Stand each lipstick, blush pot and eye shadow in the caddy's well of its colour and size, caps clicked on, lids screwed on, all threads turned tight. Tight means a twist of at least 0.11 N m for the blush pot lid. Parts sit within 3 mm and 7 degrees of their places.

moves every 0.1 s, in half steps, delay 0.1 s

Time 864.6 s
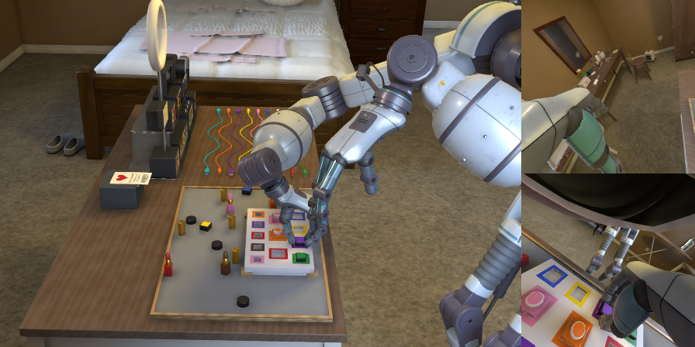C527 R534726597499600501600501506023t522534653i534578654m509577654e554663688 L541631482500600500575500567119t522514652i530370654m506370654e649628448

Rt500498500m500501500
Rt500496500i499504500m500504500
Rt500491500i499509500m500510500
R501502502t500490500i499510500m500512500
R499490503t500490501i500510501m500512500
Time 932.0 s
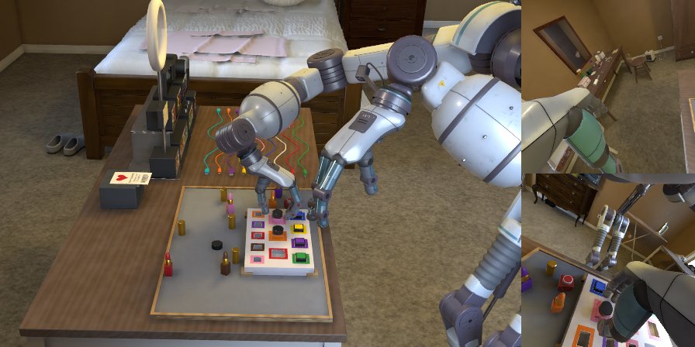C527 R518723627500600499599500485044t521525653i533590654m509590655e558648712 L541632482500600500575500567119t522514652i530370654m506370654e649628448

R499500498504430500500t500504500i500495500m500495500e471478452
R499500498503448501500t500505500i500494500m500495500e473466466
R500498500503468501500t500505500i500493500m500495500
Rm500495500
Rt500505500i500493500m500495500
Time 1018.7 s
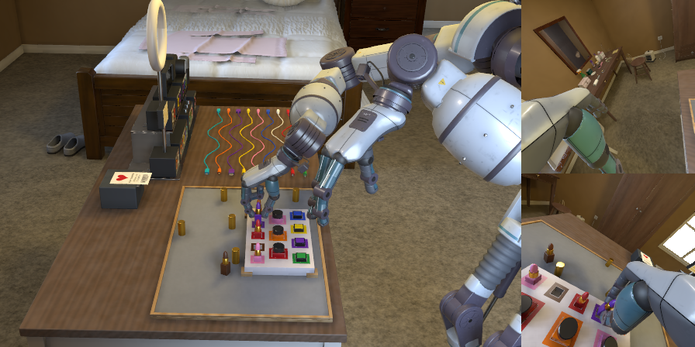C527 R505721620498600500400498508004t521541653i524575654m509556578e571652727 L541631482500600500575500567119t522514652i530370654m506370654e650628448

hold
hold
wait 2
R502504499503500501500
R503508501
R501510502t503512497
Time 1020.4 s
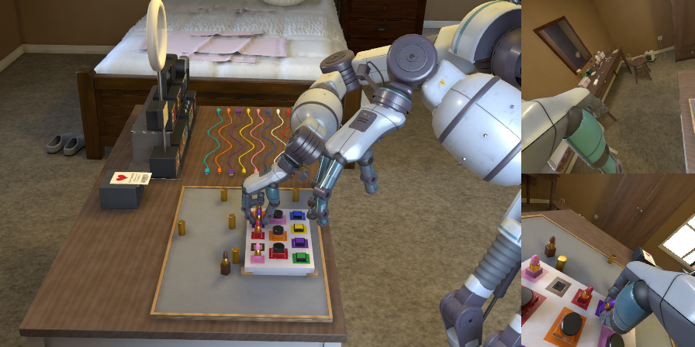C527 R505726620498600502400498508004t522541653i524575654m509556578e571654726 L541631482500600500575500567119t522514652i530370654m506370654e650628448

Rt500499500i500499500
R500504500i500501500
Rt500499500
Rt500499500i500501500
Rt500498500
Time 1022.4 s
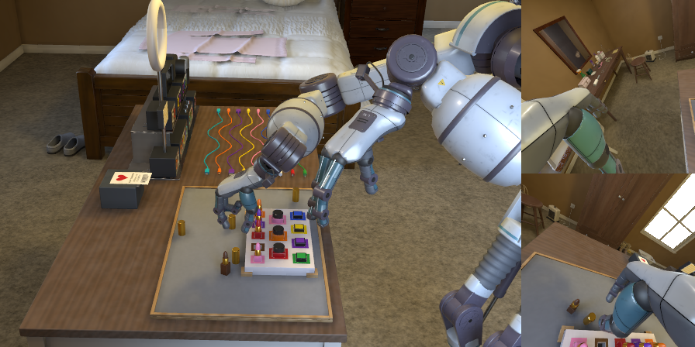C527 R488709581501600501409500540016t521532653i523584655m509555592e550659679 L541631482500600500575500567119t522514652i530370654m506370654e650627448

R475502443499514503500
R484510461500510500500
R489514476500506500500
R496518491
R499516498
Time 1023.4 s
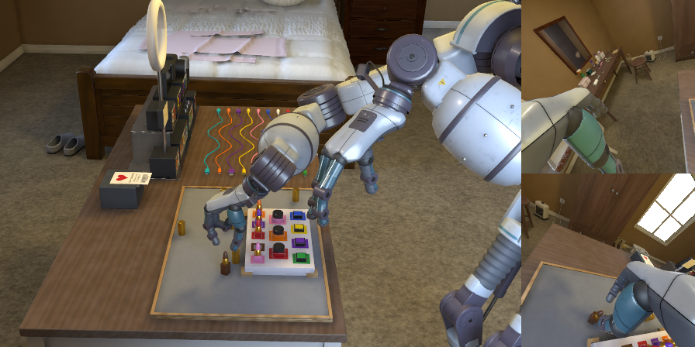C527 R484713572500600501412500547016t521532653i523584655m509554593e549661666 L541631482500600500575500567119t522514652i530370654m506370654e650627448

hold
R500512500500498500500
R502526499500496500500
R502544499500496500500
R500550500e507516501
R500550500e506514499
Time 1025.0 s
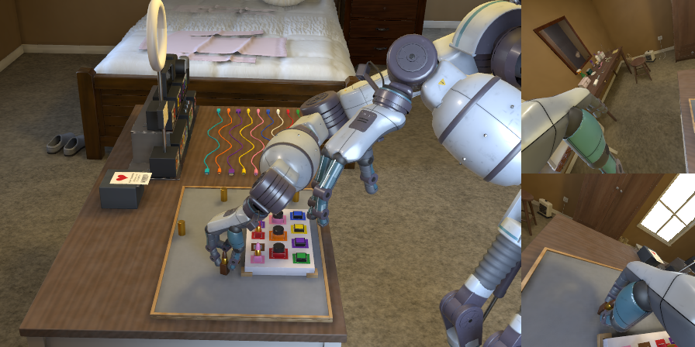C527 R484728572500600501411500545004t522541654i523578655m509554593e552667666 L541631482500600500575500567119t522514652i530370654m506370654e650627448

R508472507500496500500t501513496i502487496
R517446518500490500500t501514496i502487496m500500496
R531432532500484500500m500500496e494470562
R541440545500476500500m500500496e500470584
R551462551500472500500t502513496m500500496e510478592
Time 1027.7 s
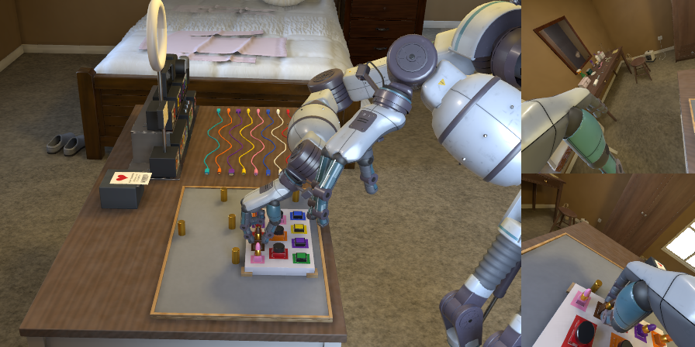C527 R505724592497600500400497508003t521543653i524577655m509556579e560662703 L541631482500600500575500567119t522514652i530370654m506370654e649628448

R500508500
R500508500e500496500
R500506500
Rt503513497i502486496
hold
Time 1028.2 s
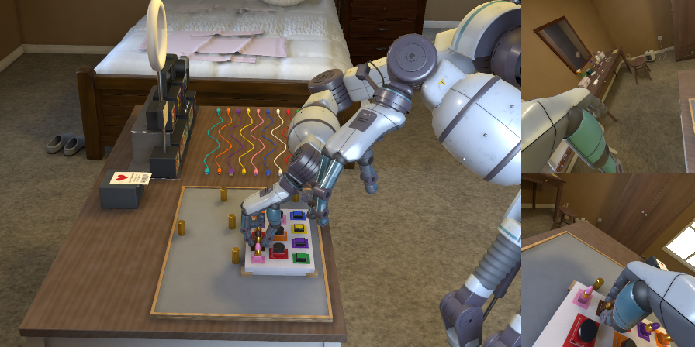C527 R505726592497600500400497508003t521543653i524577655m509556579e560662703 L541631482500600500575500567119t522514652i530370654m506370654e650627448

hold
R500502500
Rt501506498i501493498
R500504500t500500499i500499500
Rt500499500i500501500
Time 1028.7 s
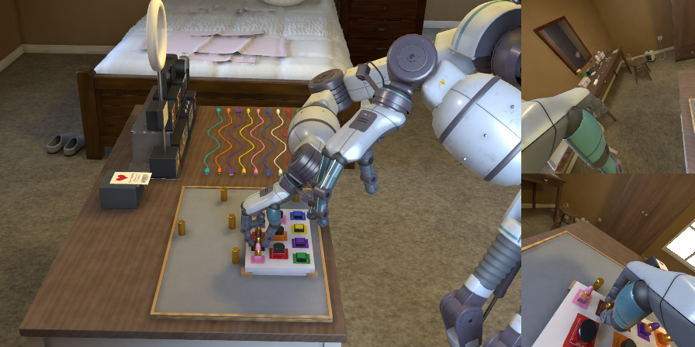C527 R505726592497600500400497508003t521543653i523577655m509556579e560662703 L541631482500600500575500567119t522514652i530370654m506370654e650627448

Rt500499500
R500504500i500501500
Rt500498500
Rt500493500i499504499m500500501
Rt500488500i499507499m500501504
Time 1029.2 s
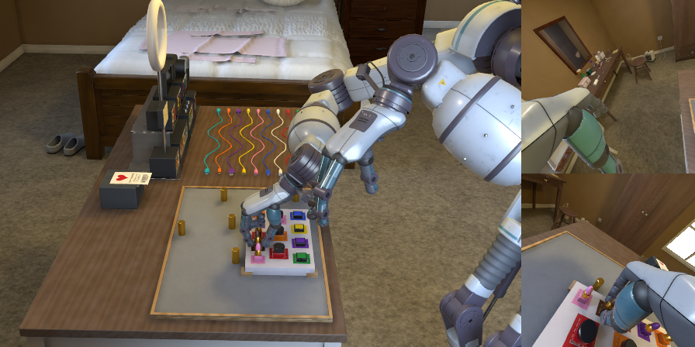C527 R505726592497600500400497508005t521542653i523579655m509556579e560662703 L541631482500600500575500567119t522514652i530370654m506370654e650627448

R500496500t501487501i499508500m500498508
R500482500t500487501i499504500m499500507
R500460500t500494501i500499501m499500507
R500436500t500501500
R502432499t500504500i500497500e487472506
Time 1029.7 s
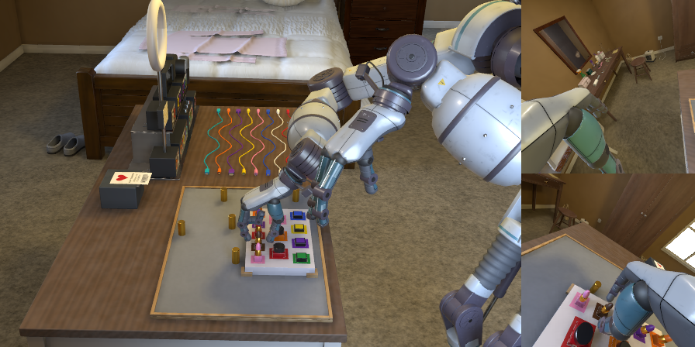C527 R505720592497600500400497508022t521528653i522586655m508556588e560661703 L541631482500600500575500567119t522514652i530370654m506370654e650627448

R500444500m500500502e488474503
R500466500e492484502
hold
R500498500m500499502
hold
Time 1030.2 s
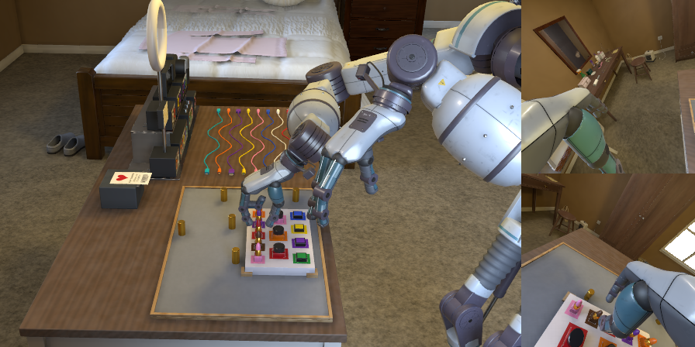C527 R505710592497600500400497508017t522532653i523584655m508556591e558656704 L541631482500600500575500567119t522514652i530370654m506370654e650628448

hold
Rm500499501
hold
Rt500499500i500502500m500500501
Rt499490502i500514502m499501513
Rt499473502i503528502m498512538
Rt500465500i507535500m499547556
Rt501465497i507528498m498574547
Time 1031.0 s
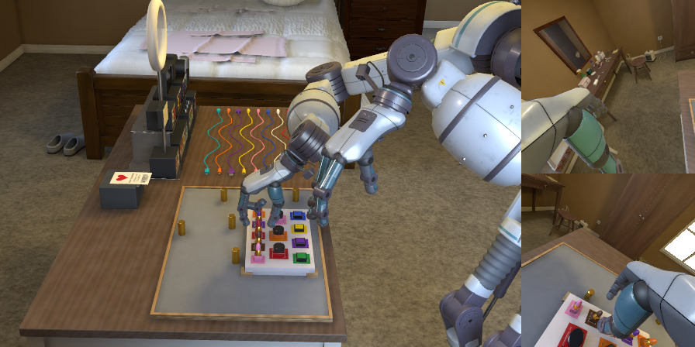C527 R505710592497600500400497508033t521522655i523597657m508555608e558656704 L541631482500600500575500567119t522514652i530370654m506370654e650628448

Rt501477497i507516498m502562524
Ri505510498m503534504
Rt500496499m503511499
Ri502503499
R498494501500498500500t500505501i501496500m500497499
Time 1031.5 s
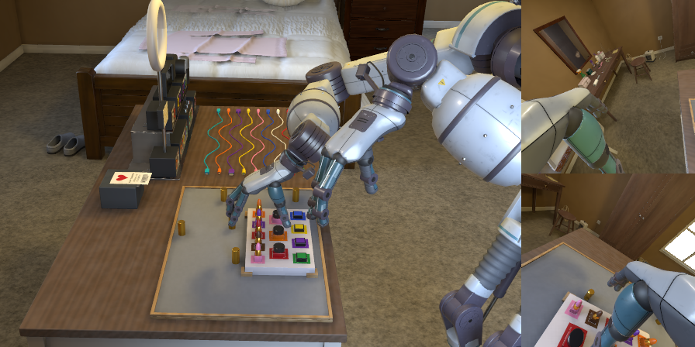C527 R505710592497600500400497508119t522487652i533628654m509628655e558656704 L541631482500600500575500567119t522514652i530370654m506370654e650628448

R498486505t500509501i500493500m500492500
R497484512500496500500t500511501i500491500m500489500
R494490520500494500500t500511500i500493499m500488500
R488498530500490500500t500511500i500493499m500488500
R485500538500486500500t500511500i500492500m500489500
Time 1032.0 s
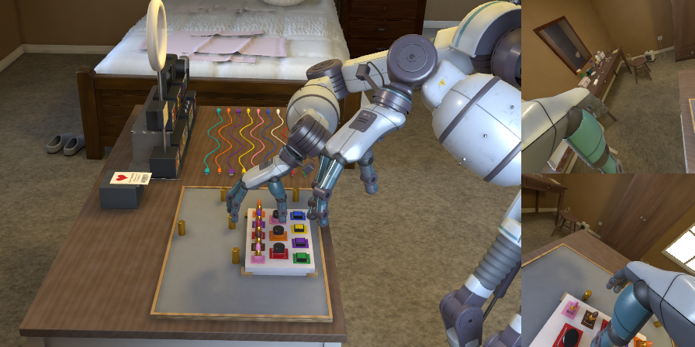C527 R505708595497600500400497505099t522498653i533618655m509618654e558655707 L541631482500600500575500567119t522514652i530370654m506370654e650628448

R484500545500484500500t500511500i500490500m500489500
R482500551499484498500t500511500i500489500m500489500e524472555
R481500553499482498500t500511500i500489500m500489500e525468557
R479498554500482500500t500510500i500489500m500489500e526470556
R482500555500482500500t500509500i500489500m500489500e527474553
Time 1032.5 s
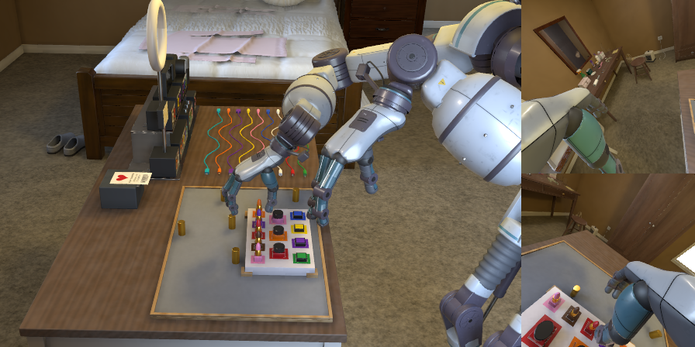C527 R500708606498600500400498490066t522515653i533603655m509601654e564648720 L541631482500600500575500567119t522514652i530370654m506370654e650627448

R479498554498482501500t500509500i500489500m500489500e528472551
R480500556500482500500t500509500i500489500m500490500
R480500556499482498500t500509500i500494500m500495500
R479500554499482498500t500503500i500495500m500496500
R479498554500482500500t500503500
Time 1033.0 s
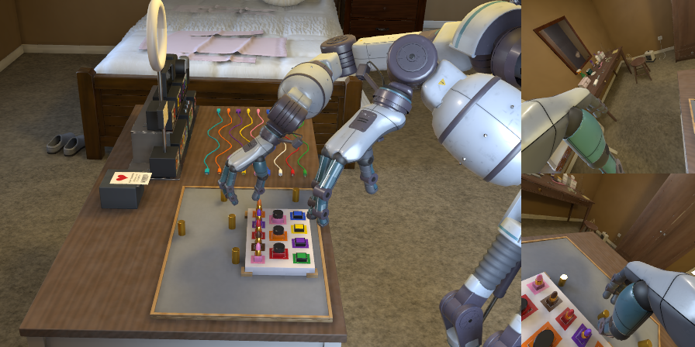C527 R495708621498600500404498474037t522529653i533587655m509585654e571642732 L541631482500600500575500567119t522514652i530370654m506370654e650628448

R481500553500482500500t500501500
R479500554499482498500t500506499i500496499m500497499
R479500554499482498500t499500500i500499500m500501500
R479498554500482500500t500501500m500501500
R481498553500482500500
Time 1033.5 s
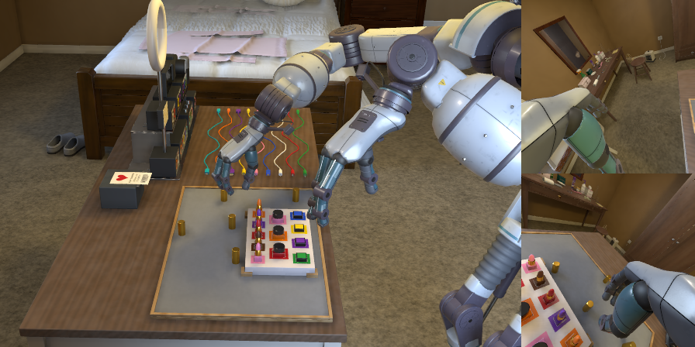C527 R490708635499600500409499458028t522533653i533582654m509582654e577636741 L541631482500600500575500567119t522514652i530370654m506370654e650628448

R481498553500482500500e520474524
R479500554500482500500
R479500554499484498500
R481502553499484498500
R482500551500482500500
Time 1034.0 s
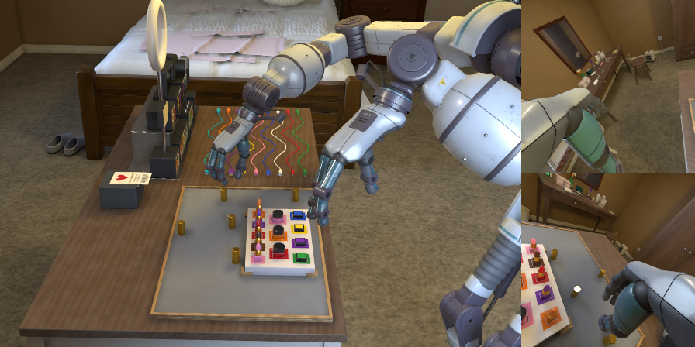C527 R484708649499600500418500443030t522533653i533583655m509584654e582630747 L541631482500600500575500567119t522514652i530370654m506370654e650628448

R483500548500484500500
R485502543500486500500
R487512533500488500500
R491532524502492499500
R493546519501494497500
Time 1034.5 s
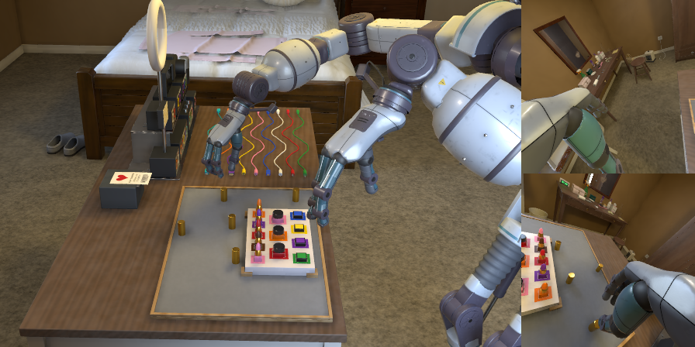C527 R480708661499600500426499432030t522533653i533583655m509584654e585629749 L541631482500600500575500567119t522514652i530370654m506370654e650627448

R494550511
R496540506500498500500
R500526504
R501514502
hold
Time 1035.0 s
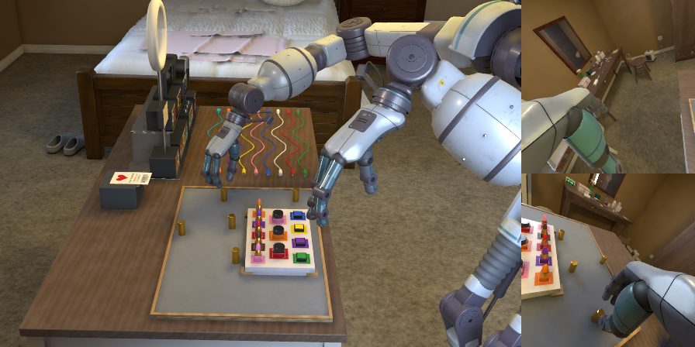C527 R479719664500600500429500430030t522533653i533583655m509584654e584632748 L541631482500600500575500567119t522514652i530370654m506370654e650627448

R500504500
hold
hold
hold
R500510500
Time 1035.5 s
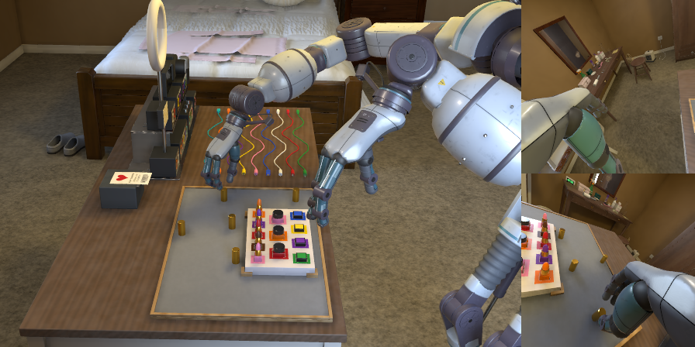C527 R479720664500600500429500430030t522533653i533583655m509584654e584633747 L541631482500600500575500567119t522514652i530370654m506370654e650627448

R500522500e496500497
R500530500
R497528499t500502500i500498500m500499500
R499522498t500505500i500494500m500496500
R502516499
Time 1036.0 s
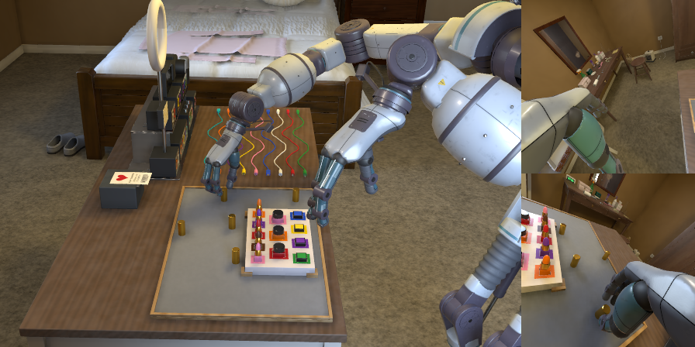C527 R479726664500600500429500430029t522533653i533582655m509584654e583634746 L541631482500600500575500567119t522514652i530370654m506370654e650628448

R501508502t500504500i500494500m500495500
Rt500504500i500494500m500495500
Rt500504500i500494500m500495500
Rt499504500i500494500m500495500
Rt500499500i500499499m500495500
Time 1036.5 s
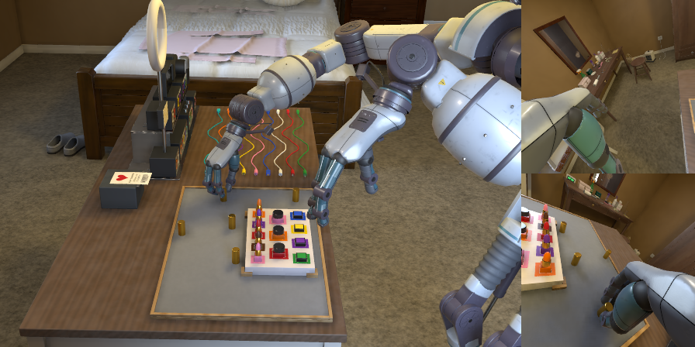C527 R479727664500600500429500430015t522539653i534574655m509576654e582635746 L541631482500600500575500567119t522514652i530370654m506370654e650628448

R500498500t500499500m500495500
R500488500m500495500
R499470498m500498500
R503446492500498500500t501511497i499496499m500498498
R507428481500494500500t501517495i499494498m499496497
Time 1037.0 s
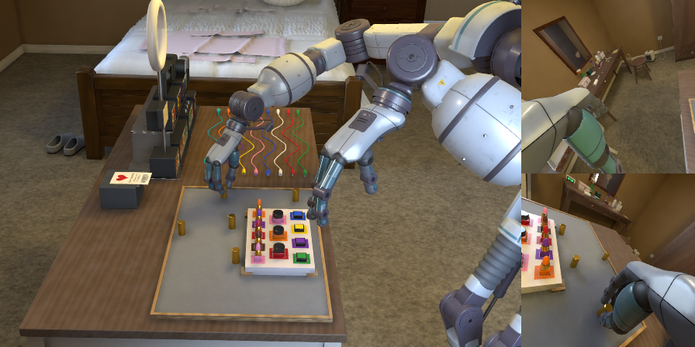C527 R479721664500600500429500430013t522539653i533573654m509571655e583633747 L541631482500600500575500567119t522514652i530370654m506370654e650628448

R516418459500486500500t501513497i499495499
R525420435498480501500t501513496i499494498m500494497
R532440417498474501500t502514496i499492497m500493497e480492485
R533462405497470499500t502516495i498490497
R533484401499470498500t502515495i498491497
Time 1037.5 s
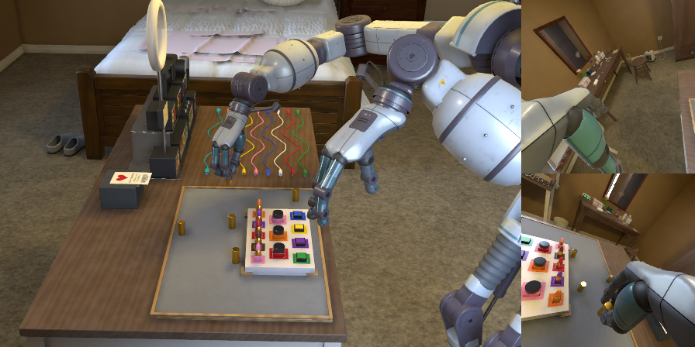C527 R485705649499600500441499419009t521542653i534573654m509571654e582630747 L541631482500600500575500567119t522514652i530370654m506370654e650628448

R535496400499470498500
R536500402498468501500
R536500403498468501500t502515496e464520457
R536500402497470499500e459518451
R536500402497470499500
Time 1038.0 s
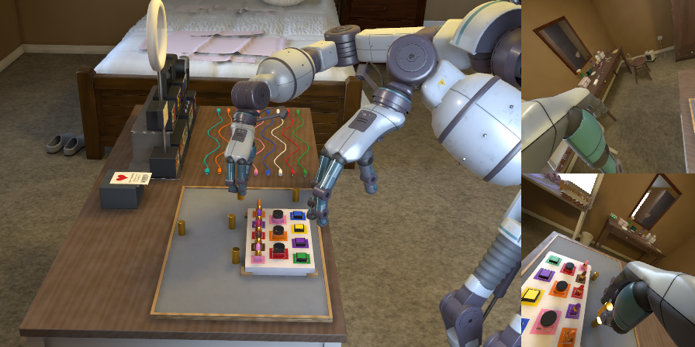C527 R494703623499600499467498406009t521542653i533573654m509570654e573635737 L541631482500600500575500567119t522514652i530370654m506370654e650628448

R537504401497470499500
R534500402498470501500
R532500412498472501500
R528502427498476501500e470514450
R518506449498484501500
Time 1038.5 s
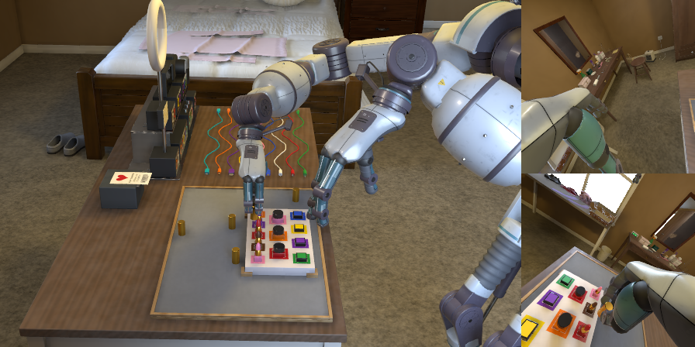C527 R503704598499600497493497400009t521542653i533573654m509571654e563642722 L541631482500600500575500567119t522514652i530370654m506370654e650628448

R512514470499490498500
R507518486
R500516496
R498510501
hold
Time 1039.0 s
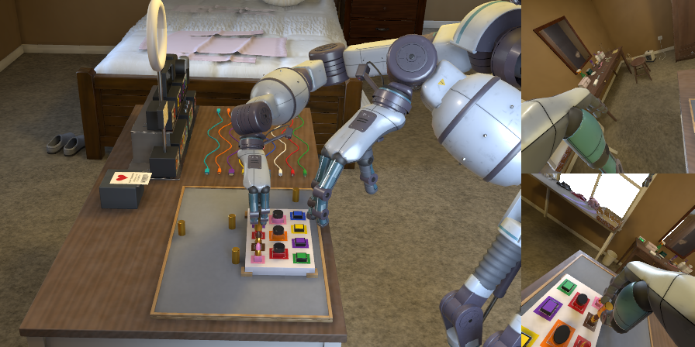C527 R505707592500600496499496400009t521542653i533573654m509571654e559644716 L541631482500600500575500567119t522514652i530370654m506370654e650628448

R500500500
hold
hold
R498504501
R498508501499500498500
R500516500
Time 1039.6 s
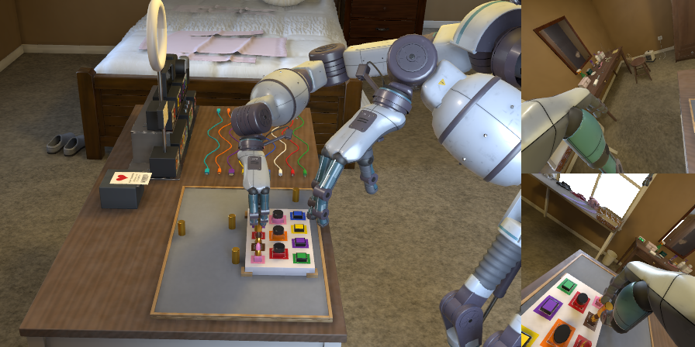C527 R505708592500600496499496400009t521542653i533573654m509571654e560645716 L541631482500600500575500567119t522514652i530370654m506370654e650628448

R500522500
R500524500
R500520500
R500518500
R500516500
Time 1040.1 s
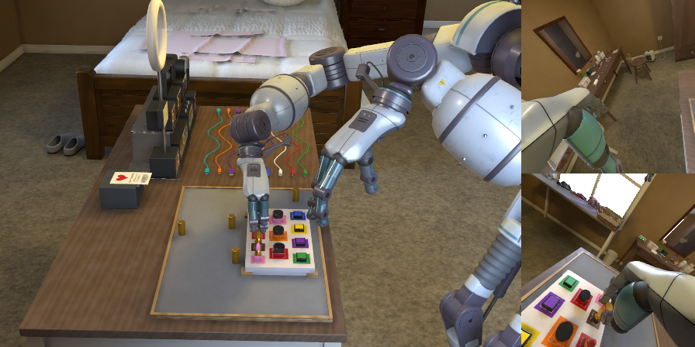C527 R505713592501600496499496400009t521542653i533573654m509571654e560647715 L541631482500600500575500567119t522514652i530370654m506370654e650628448

R500516500
R500524500t502517494i498489496
R498522501t502516495i499490497
R500518500t502515496m500494498
R501518502t502516495i498490496e500502500
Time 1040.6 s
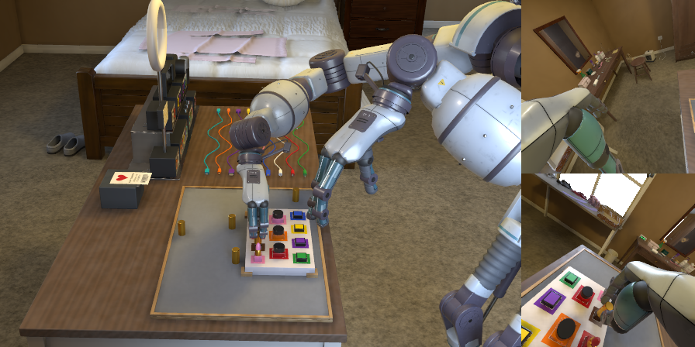C527 R505717592501600496499496400009t521542653i534572654m509570654e560649714 L541631482500600500575500567119t522514652i530370654m506370654e650628448

R501526502t503518494i497489496m499493497e499504498
R500528500500500500500t503521493i497488496m499492497e502508499
R500530500t504522492i498488495m499491496e504510498
Rt504523492i498490496
hold
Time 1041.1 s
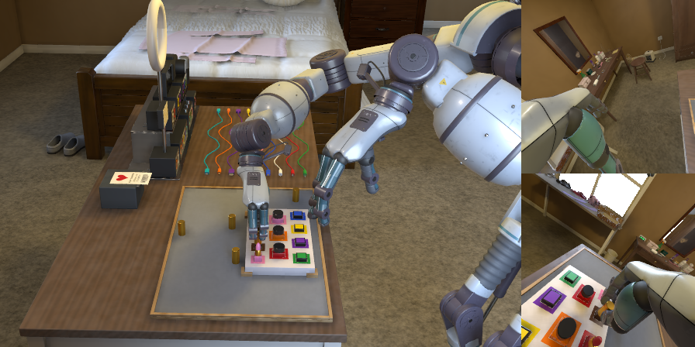C527 R505719592500600495499495400007t520542653i534571654m508569653e560649714 L541631482500600500575500567119t522514652i530370654m506370654e650628448

R501514502
R501506502
R500504500
R500502500
R502500499
hold
